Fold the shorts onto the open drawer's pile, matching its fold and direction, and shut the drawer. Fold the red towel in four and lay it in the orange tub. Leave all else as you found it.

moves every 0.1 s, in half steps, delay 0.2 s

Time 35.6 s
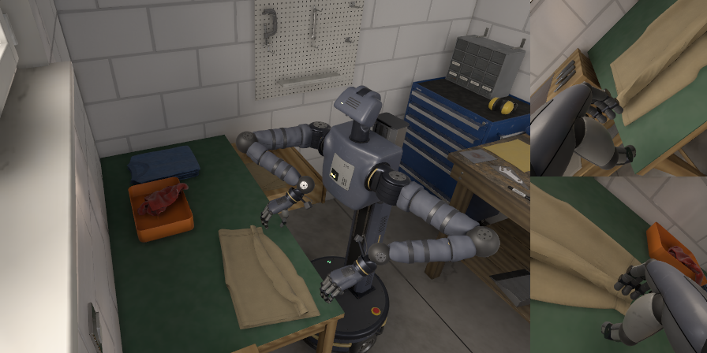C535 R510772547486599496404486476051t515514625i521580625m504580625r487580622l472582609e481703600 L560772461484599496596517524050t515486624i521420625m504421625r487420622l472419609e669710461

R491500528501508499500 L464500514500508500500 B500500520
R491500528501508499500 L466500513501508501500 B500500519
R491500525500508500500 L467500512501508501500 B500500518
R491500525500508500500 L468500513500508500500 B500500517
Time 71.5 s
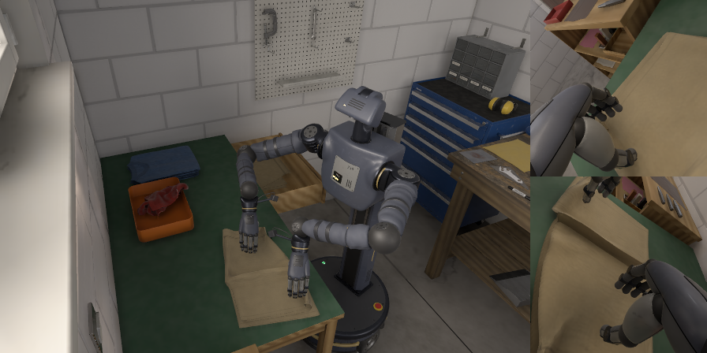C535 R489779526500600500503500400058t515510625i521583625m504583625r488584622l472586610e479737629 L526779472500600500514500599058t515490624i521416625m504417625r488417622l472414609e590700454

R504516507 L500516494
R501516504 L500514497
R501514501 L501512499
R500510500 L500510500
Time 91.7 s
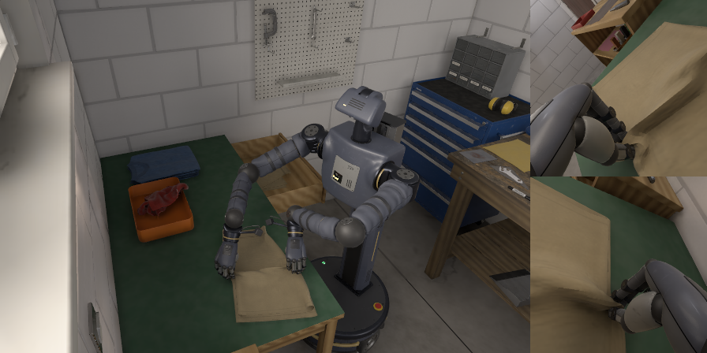C535 R469787492501600502473502404000t513537624i522551626m504552627r488547621l472549609e482740594 L525786496499598482504518598004t515483626i519467618m505461621r487452622l472451609e567710470

L511492514507496499500i500473503m500476502r501481500
L512494510506494500500i500483500m501485500r501489499
L515496508508492500500l501496499
L515496508508490500500
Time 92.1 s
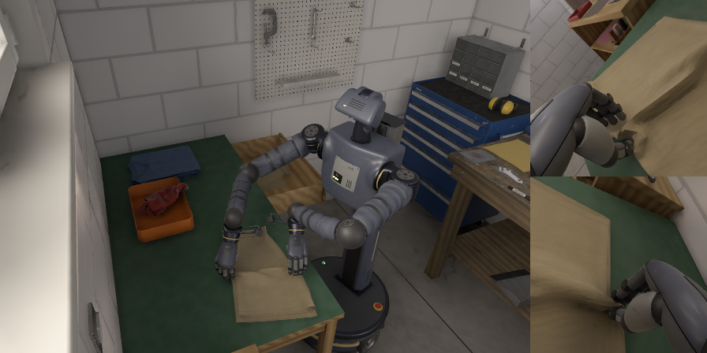C535 R469787492501600502473502404000t513537624i522551626m504552628r488547621l472549609e482740594 L527785499500599488502512599035t515480624i521431626m504429626r487427623l472425610e568711469

L515496508508490500500e507498493
L517498509507490499500
L518498508506490500500
L518500508506488500500
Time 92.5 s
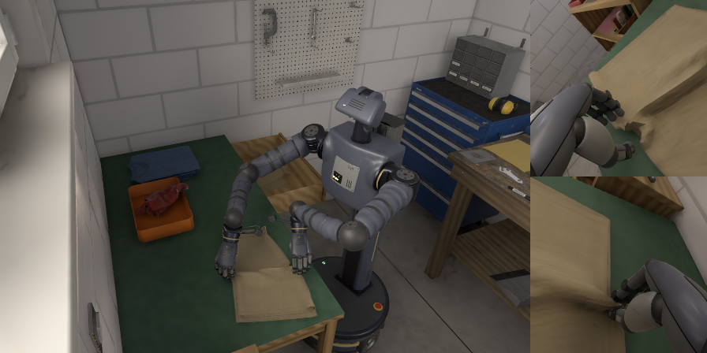C535 R469787492501600502473502404000t513537624i522551626m504552628r488547621l472549609e482740594 L530784501500600494495506600040t515481624i521426625m504425625r487426622l473423609e570711468

L518500505506488500500e507502493
L520502503506488500500e503490497
L520502503504488502500e503490497
L518500502503488500500e503492497
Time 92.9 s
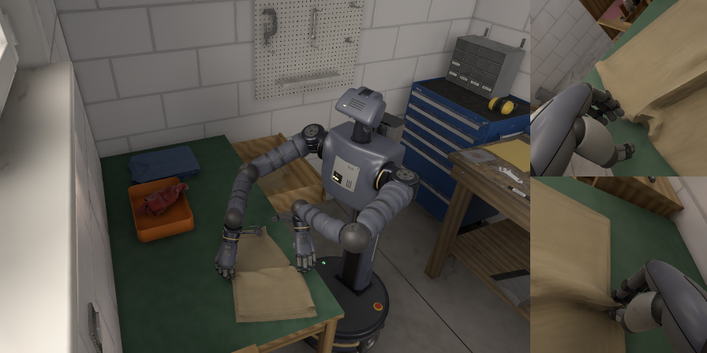C535 R469787492501600502473502404000t513537624i522551626m504552627r488547621l472549609e482740594 L535784503500600498487502599040t515481624i521426625m504425625r487425622l473423609e571712466

L513500502e501496499
Le500496500
hold
hold
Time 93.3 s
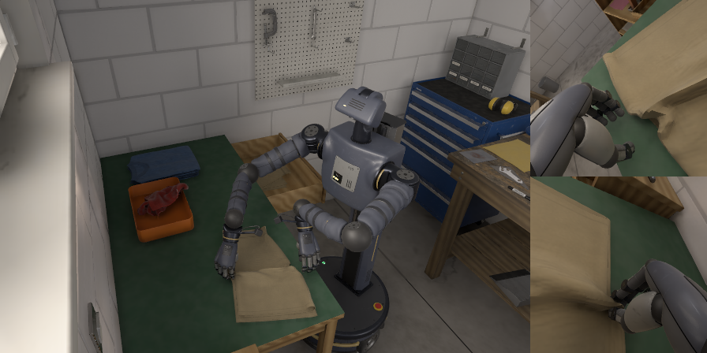C535 R469787492501600502473502404000t513537624i522551626m504552627r488547621l472549609e482740594 L538784504500600499480501598040t515481624i521426625m504425625r487425622l473423609e572710466

hold
hold
L496492498500508500500t500503500i500497500m500497500r500497500l500497500e496474501
L492482497500516500500e494452505
L487476495500522500500r500497500e497454506
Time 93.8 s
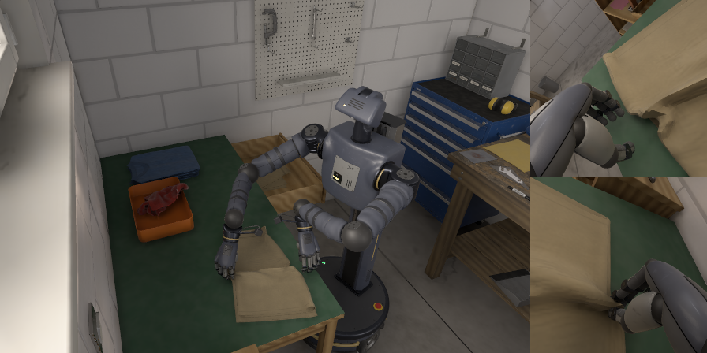C535 R469787492501600502473502404000t513537624i522551626m504552627r488547621l472549609e482740594 L538784504500600499480501598040t515481624i521426625m504425625r487425622l473423609e572710466

L486480497499522499500
L487486495497522500500
L486492494497524500500
L483496494497526500500
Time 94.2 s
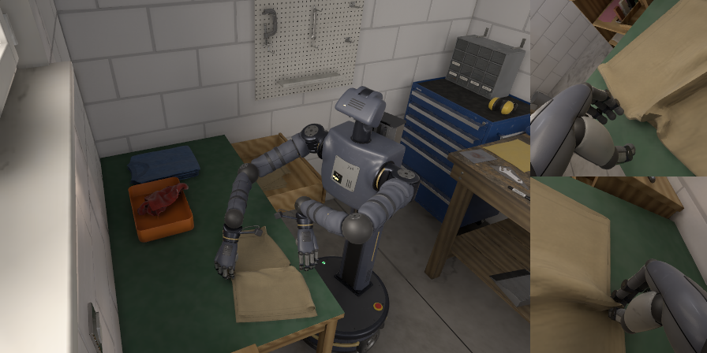C535 R469787492501600502473502404000t513537624i522551626m504552628r488547621l472549609e482740594 L536779503500600499494501600045t515483624i521423625m504422625r487422622l473420609e571701466

L480498494497530500500
L478500491496532501500
L475500491496532501500
L475500491497530503500
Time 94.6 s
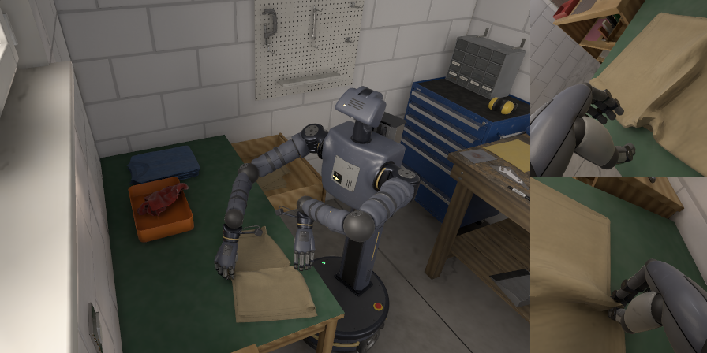C535 R469787492501600502473502404000t513537624i522551626m504552627r488547621l472549609e482740594 L532778502500600497514503599045t515483624i521423625m504422625r487422622l473420609e572699466

L478500491497530503500
L482502492494532503500
L487502495494530503500
L493508498497520500500
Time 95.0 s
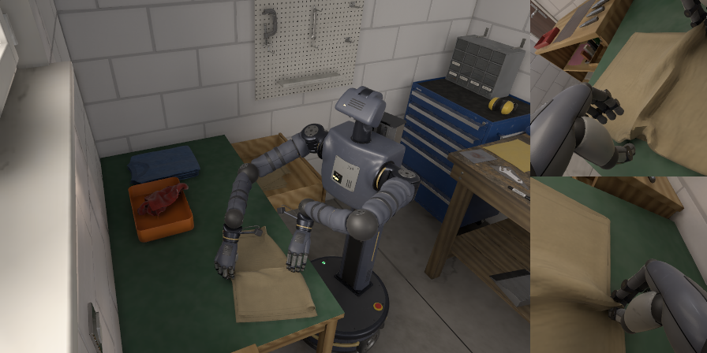C535 R469787492501600502473502404000t513537624i522551626m504552627r488547621l472549609e482740594 L527778500497600494536506593045t515483624i521423625m504422625r487422622l473420609e574696464

L496516498500512500500
L496524498500506500500
L499526499500504500500
L500522500
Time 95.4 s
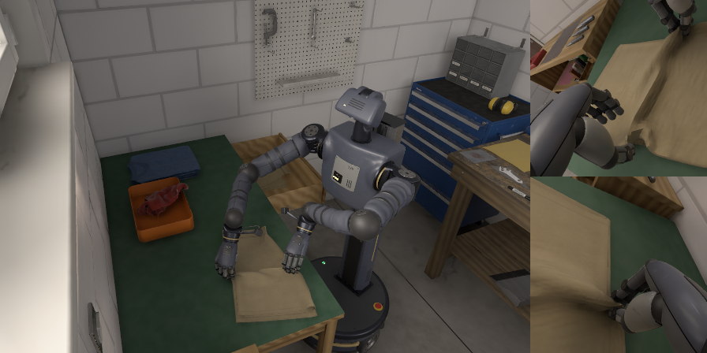C535 R469787492501600502473502404000t513537624i522551626m504552628r488547621l472549609e482740594 L525780499496600492551509586045t515483624i521423625m504422625r487422622l473420609e576696463

L500518500
L499516501
L497514500
L499512499
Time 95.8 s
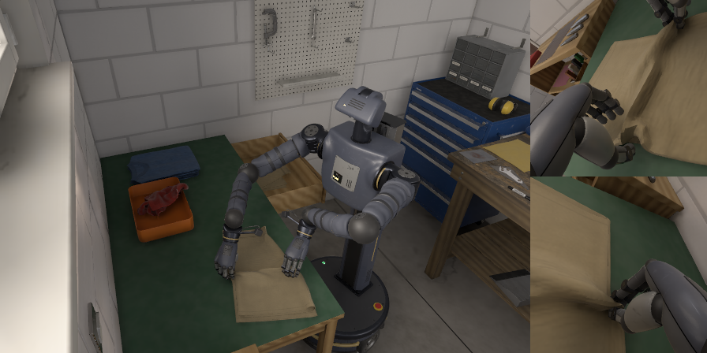C535 R469787492501600502473502404000t513537624i522551626m504552627r488547621l472549609e482740594 L525784499496600492552509585045t515483624i521423625m504422625r487422622l473420609e575699463

L499510499
L500506500
hold
hold
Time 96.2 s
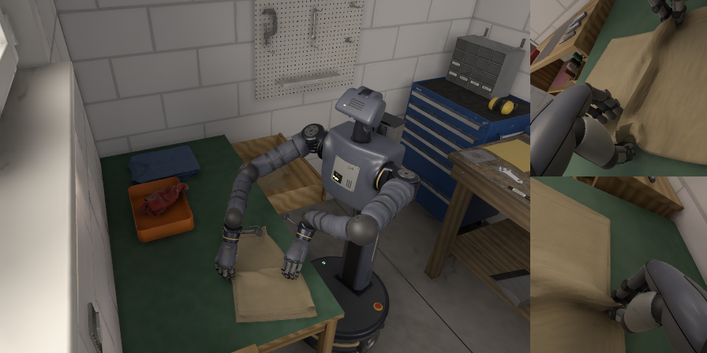C535 R469787492501600502473502404000t513537624i522551626m504552627r488547621l472549609e482740594 L525787499496600492552509585045t515483624i521423625m504422625r487422622l473420609e575701464

hold
L500502500499500501500
L500502500497500503500t499501500
hold
hold
